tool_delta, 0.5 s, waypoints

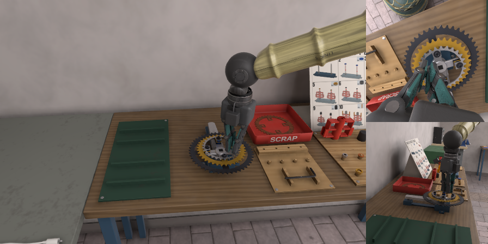R 143 466 594, -1 100 0, -85 -1 52, 8. Camera 558, -1 55 84, 100 2 0

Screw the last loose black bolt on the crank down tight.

R498507501500500554492
